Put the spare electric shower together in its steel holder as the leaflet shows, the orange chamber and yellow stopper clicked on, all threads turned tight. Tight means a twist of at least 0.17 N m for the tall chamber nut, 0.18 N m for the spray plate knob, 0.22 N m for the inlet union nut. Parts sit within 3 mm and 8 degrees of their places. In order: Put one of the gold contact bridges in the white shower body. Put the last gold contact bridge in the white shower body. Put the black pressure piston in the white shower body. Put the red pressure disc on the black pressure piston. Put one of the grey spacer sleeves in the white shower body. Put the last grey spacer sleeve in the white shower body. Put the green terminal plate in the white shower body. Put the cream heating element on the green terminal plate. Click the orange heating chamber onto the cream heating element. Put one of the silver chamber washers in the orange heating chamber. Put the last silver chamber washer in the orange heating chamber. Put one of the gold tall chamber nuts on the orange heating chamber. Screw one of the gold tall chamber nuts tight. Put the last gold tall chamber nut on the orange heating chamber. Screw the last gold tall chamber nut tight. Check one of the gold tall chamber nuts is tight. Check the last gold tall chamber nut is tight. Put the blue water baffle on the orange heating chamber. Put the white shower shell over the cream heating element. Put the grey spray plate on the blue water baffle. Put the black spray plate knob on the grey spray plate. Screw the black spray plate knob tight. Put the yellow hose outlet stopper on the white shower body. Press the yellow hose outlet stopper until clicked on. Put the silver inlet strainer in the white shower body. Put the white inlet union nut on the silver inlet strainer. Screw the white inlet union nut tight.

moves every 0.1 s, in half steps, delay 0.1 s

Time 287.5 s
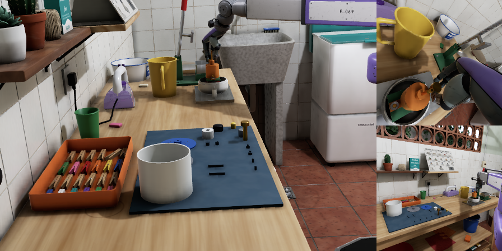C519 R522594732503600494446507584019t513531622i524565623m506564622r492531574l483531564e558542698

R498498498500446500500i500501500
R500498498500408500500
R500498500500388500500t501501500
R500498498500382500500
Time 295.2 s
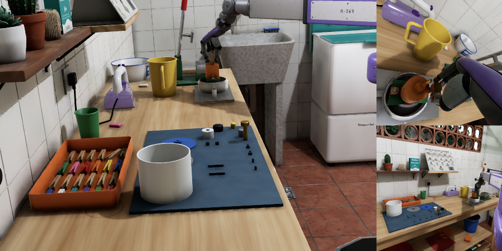C519 R522594732507600498405508530021t515530622i524566623m506566623r492531573l483531564e564542713

R498496498498386502500
R500496498498402502500
R500498498498426502500
R502498496498458500500
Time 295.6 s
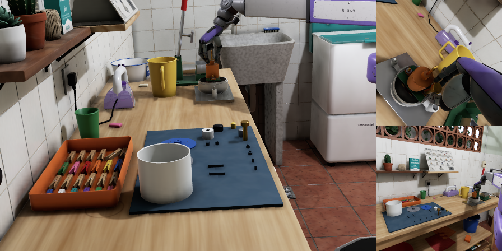C519 R522594732507600503406507467022t514529622i524567623m506566623r492531573l483531564e561542725

Ri500498500
hold
hold
R498498500t501502500i500496499m500499500r500501505l499501507
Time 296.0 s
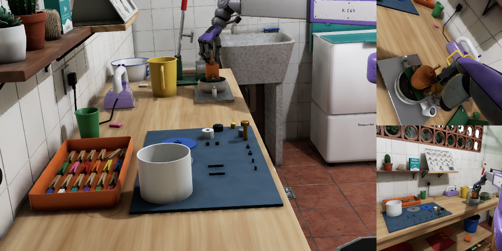C519 R522594732506600504414507450022t514529622i524566623m506566623r492531573l483531564e558542729

R498498500500504500500t501505500i500493499m500496500
R498498498500522500500t501500500i500496499m500496500
R500498498500546500500i499500500m500496500
R502500498500578500500t501506498i499499499m500499499r500500499
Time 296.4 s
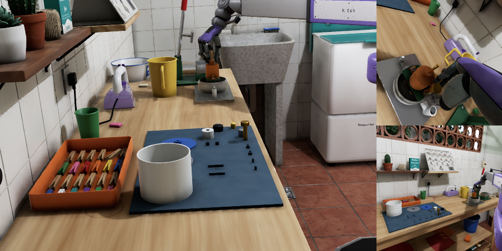C519 R521594732507600502407507463020t515528622i524563623m506563623r492532578l482532570e560542726

R502500500502602500500t501514496i499495499m500497498r500499496l501500498
R502498500502614500500t502520493i499491498m500494497l502499496
R502496500502618500500t503519493i498490498m499492497r500499496
R502498500502618500500r500499496l502499496
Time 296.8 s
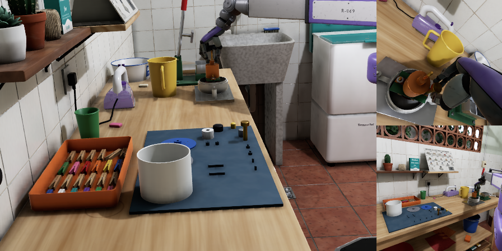C519 R522594732507600496406508534017t514532622i524563623m506563622r492531575l483531567e564542711

R500498500504614500500t502514496i498492498m500494498l501500498
R502496500504594500500t501505499i500498500m501499500r500500501l500500501
R502496500504568500500t500499500i501501500m501501500
R500498500502518500500m500502500
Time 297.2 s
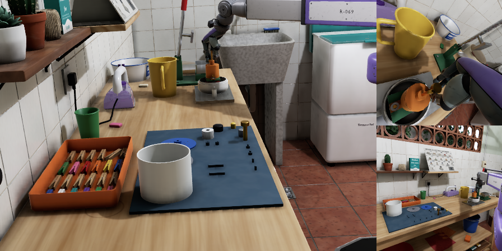C519 R522594732503600494446507584018t513530622i525563623m507563623r492530575l483531566e558542698

R500498498500470498500i500501500
R500498498500424498500t501500500i500502500m500502500
R500498498500398500500m500501500
R500498498500384502500
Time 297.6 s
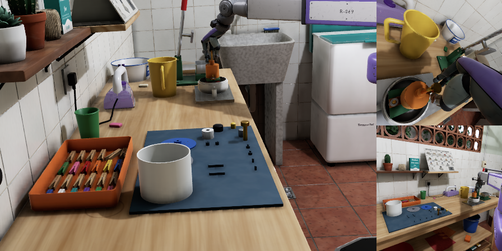C519 R522594732507600496418508557022t514529622i525565623m506565622r492530575l483531566e562542705

R500498498500382502500
R500498498500380502500
R500498498498382502500t501503499i499495499m500499500r499501503l499502504
R500496498498402502500t501506500i499492499m500496501
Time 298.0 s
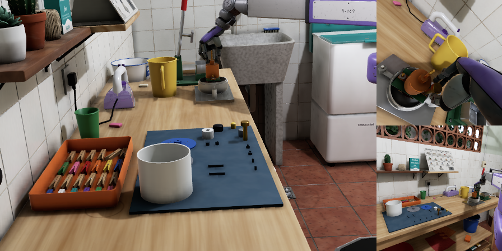C519 R522594732507600502401507491022t514529622i525566623m506565622r492531575l483531567e563542717

R500496498498430500500t501501500i499494499
R502498498498480500500i499500500m500495500
R502498500498530500500t500507498i499498500m500498499r500500499
R502500500500576500500t501515495i499495499m500496497r500499496l501499498
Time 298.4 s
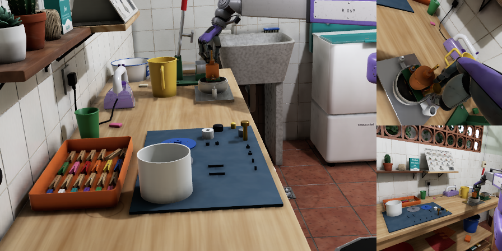C519 R522594732506600503408507462019t515529622i524564623m506563624r491532578l482532570e560542726

R502500500500602500500t502520493i499490498m499492496l502499496
R502498498500616500500t503519493m499491496r500499496
R502498500502620500500r500499496l502500496
R502498498502620500500i497490498r500499496l501500496
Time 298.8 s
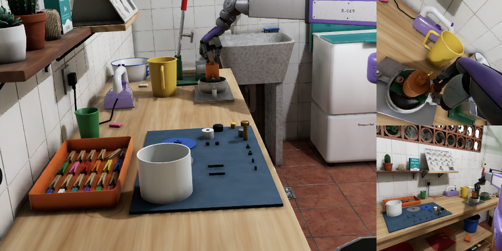C519 R522594732507600497406508533015t513532622i525563623m506562622r491530574l483531565e564542711

R502498500502616500500t504514496i498493499m500494498l501500498
R502496500502598500500t501505499i499497500m500498500r500500501l500500501
R500496500504570500500t499500500i501500500m500501500r500501502
R500498498504518498500t499500499i500501500m500502500r500501502l500500502
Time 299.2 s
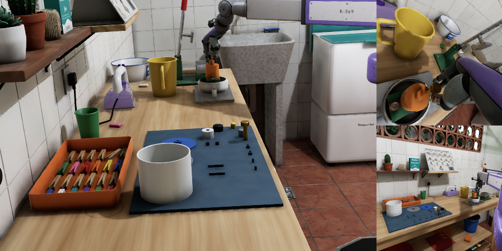C519 R522594732503600493446507584017t512530622i525563623m506562623r491530574l483531564e558542699

R500498498502470498500t500500499i500501500l500500502
R500498498500424500500t501500499i500502500m500502500
R500498498500398500500t500498500i500503500m500503500
R500498498500384500500t500498500m500502500
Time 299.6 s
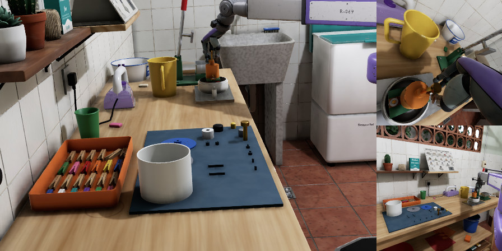C519 R522594732506600496424507564021t512529621i525565623m506564623r491531575l483531566e561542701

R500498498500380502500t500499500
R500496498498380502500t501500500i499501500r500500501l500501502
R498496498498384502500t503502500i499497500m501499500r500500503l499501505
R498496498498404502500t503505500i499494499m501496500
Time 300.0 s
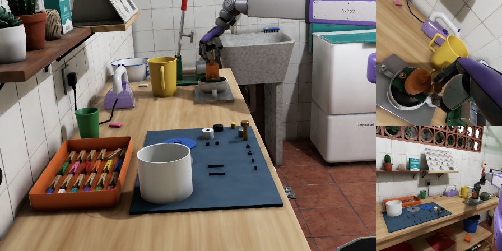C519 R522594732508600502401508491023t513528622i524567623m506566623r491531576l483531567e564542717

R500498498498430502500i500493499l500501503
R502498498498480500500t500499500i500497499m500495500
R502498498498530500500t500504499i499499500m500499499
R502498498498574500500t501511497i498495499m500496498r500499497l501500498
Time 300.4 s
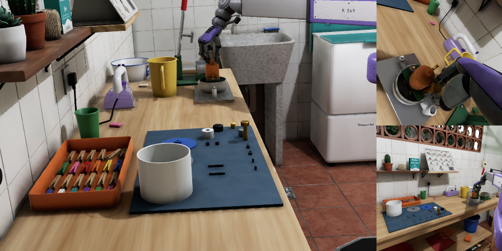C519 R522594732507600503407507463019t515529622i524563623m506563623r491531578l482532570e560542726

R502498500500602500500t502518494i498492498m499493496r500499496l501499496
R502498500500616500500t503518494i499491498m499491497r500499496l502499496
R502498500502618500500i499490498m499490497r500499496l502499496
R502498500502618500500m500491497r500499496l501499496
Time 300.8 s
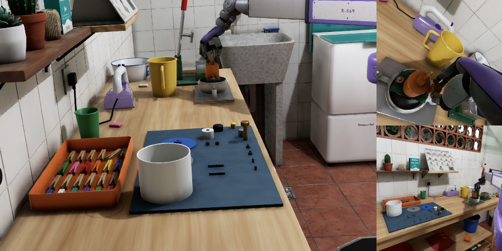C519 R522594732507600496406508534016t515532622i524563623m506562623r492530574l483531565e564542711

R502498500504614500500t501512496i498492498m500494497l501500498
R502498500504596500500t500504499i499498500m500498499r500500501l500500501
R502498500504568500500t500500499i500501500m500501500
R500498500502518500500t501500500i500502500m500501500r500501502l500500502
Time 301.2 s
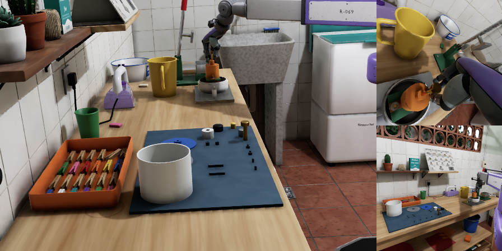C519 R522594732503600494446507584018t514530622i524564623m506563622r492529574l483531564e558542698

R500498498500470500500t501500500m500502500l500501502
R498498498500424498500t501500500i500502500m500502500
R500498498500398498500m500502500
R498498498500384500500
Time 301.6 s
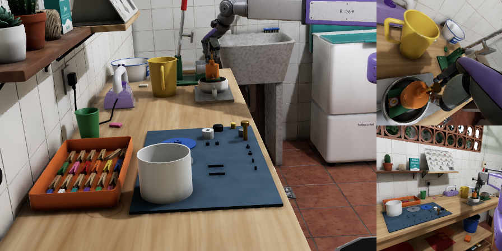C519 R522594732506600495424508564021t515529622i525566623m506565622r492530575l483531566e561542702

R500496498500382502500
R500496498498380504500
R500496498498384502500t500502500i499495499m501499500r500501503l499501505
R500498498498404502500t500505500i499492498m501496500
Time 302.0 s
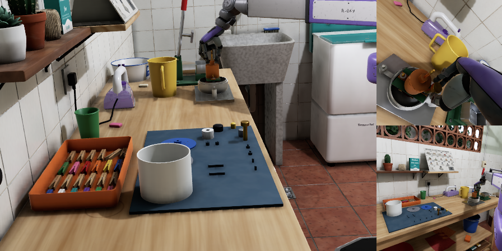C519 R522594732507600502402508481021t515529622i524565623m506565622r492530576l483532567e562542722

R500498498498432502500i499498499
R502498498498480502500t500500499m500498500
R500498500498530500500t500507498i499497500m499498499r500500499
R500498498500574500500t501514495i499493499m499495498r500499496l501499497
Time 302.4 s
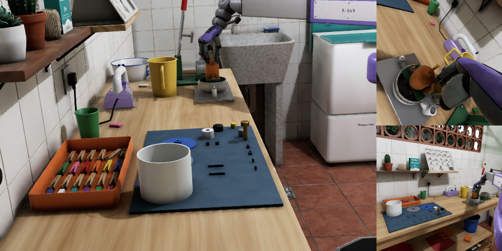C519 R522594732506600503408507463019t515530622i524564623m506564623r492531578l482532570e560542726

R502498500500602500500l502499496
R502498498500616500500t503515495i499492498m500495498r500499496
R502498500500618500500t504515495i498491498m500494497r500499496l502499496
R500496498502620500500t505517494i498490497m500493497r500499496l501499496
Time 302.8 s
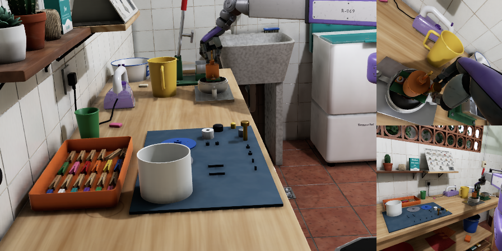C519 R522594732507600496406508534016t513532621i524564623m506563622r492530574l483531566e564542711

R500496500504614500500r500499496l501499496
R500496500504596500500r500499496l501499496
R500496500504572500500r500499496
R500496500502542498500t506517494r500499496l500500498
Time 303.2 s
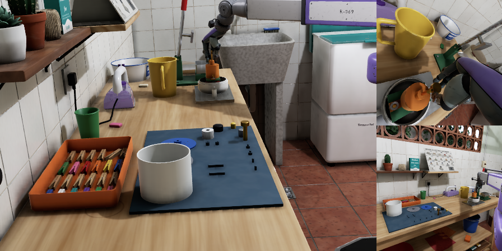C519 R522594732503600494446507584015t512532622i525563622m506562622r492529570l484530560e558542698

Rr500499496
hold
Rt508518493m500497499r500500497l500501499
hold
Rt504509497i499495499m500498499r500500499
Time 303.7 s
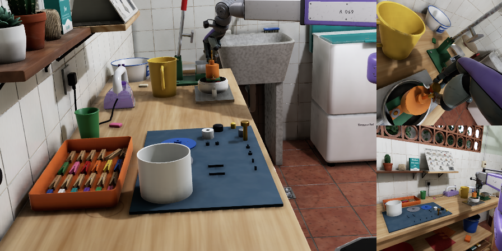C519 R522594732503600494453507588015t512532622i524563622m506561621r492528566l483530558e557542697

Rt499500500i500499500m500499500r500500501l500499501
Ri500501500m500501500
Rt500499500
Ri500501500m500501500
Rt501500500i500502500m500502500
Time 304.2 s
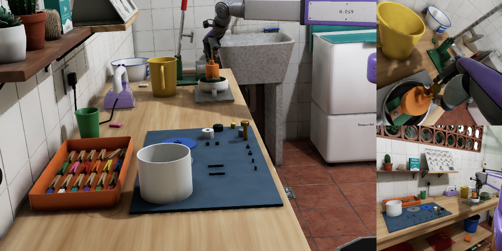C519 R522594733503600494453507588019t511529622i525564623m506562622r492528567l483529559e557542697

Rt501496499i500505500m500506500r500500501l500500501
Rt503494499i500505500m500506500r500500503l500501505
Rt503496500i499504500m500505501
Ri499501500m500503501r499502506l500502508
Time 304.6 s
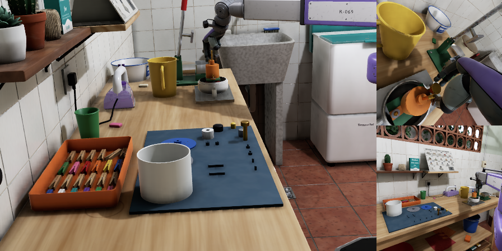C519 R522594732503600494452507588029t513524621i524569623m506568622r493528570l482530562e557542697

Rt501501501r499502505
Rt501501500r499502505l500501504
Ri500501500l500501502
Rr500501502l500501502
Rr500501502l500501502
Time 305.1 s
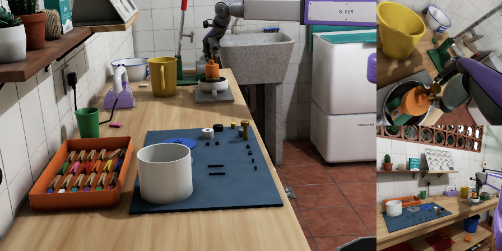C519 R522594732503600494452507588030t515525622i524570623m506570623r492531577l482532569e557542697

R502496498l500501502
R502478498
R500458496t500498500i500502500m500503500l500500501
R501434494500498500500
R502424486500494500500
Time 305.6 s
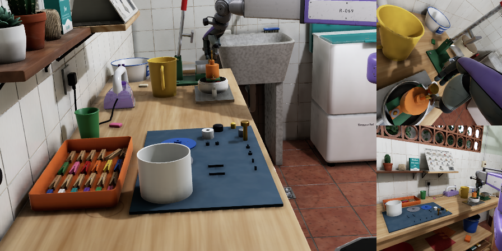C519 R522589732503600494452507588032t515524622i524571623m506571623r491531578l482532570e557536697

R504428464502482502500
R505446438504468502500
R506470424506460503500
R505488420506458505500
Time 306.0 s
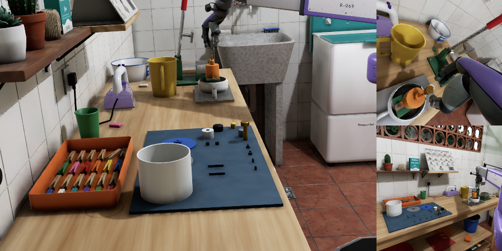C519 R522577726503600496443505582034t515523622i524572623m506573623r491531578l482532570e560528693

R505502420504458504500
R505510420504460502500
R507514420504460502500
R507516420504458504500
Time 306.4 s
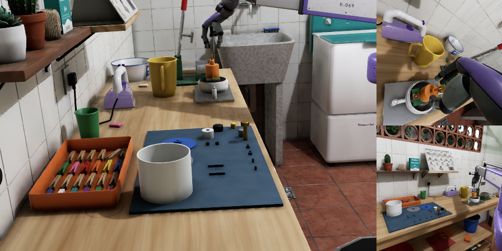C519 R523577711502600500422501563034t515523622i524572623m506573623r491531578l482532570e566529682

R504514422504458504500
R504516422504458504500
R507516420504458502500
R507516420504458502500
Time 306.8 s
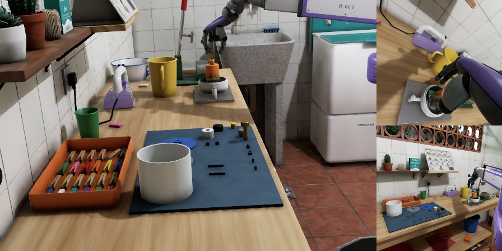C519 R523580694498600504406497535034t515523622i524572623m506573623r491531578l482532570e573534671

R507516420504458502500
R507516420504458504500
R508516422504458504500
R509516420504458504500
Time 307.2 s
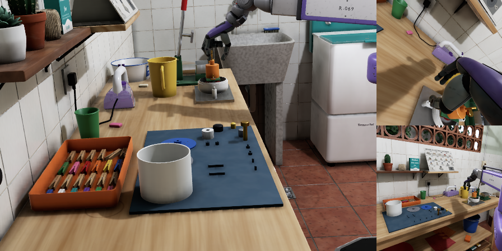C519 R524583678495600507400494507034t515523622i524572623m506573623r491531578l482532570e577537663

R510516423504460502500
R511516421504460502500
R511514421504458502500
R511516419504458502500
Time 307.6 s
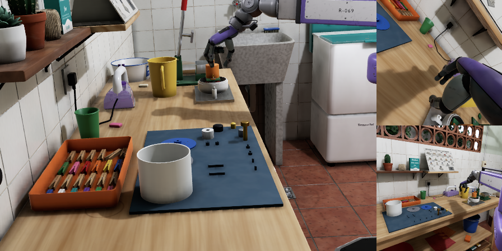C519 R526587663490599509403492479034t515523622i524572623m506573623r491531578l482532570e580540655

R511516419502458502500
R513516421502458502500
R513516421504458502500
R515516419504458502500
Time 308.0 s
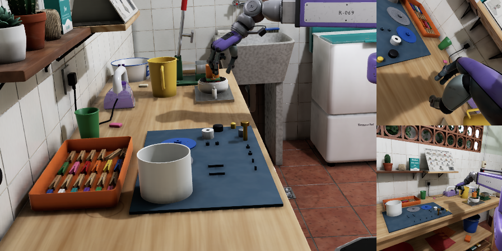C519 R528590647486599509413492452034t515523622i524572623m506573623r491531578l482532570e580543648

R515516419504458502500
R517516419504458502500
R517518419504458502500
R517516419504458502500
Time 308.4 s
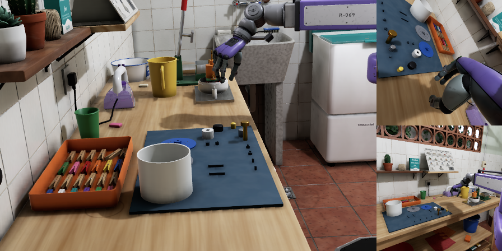C519 R530593631481598508430492429034t515523622i524572623m506573623r491531578l482532570e580545640

R517516419504458502500
R517516419504458502500
R517516417504458502500
R517516419504458502500
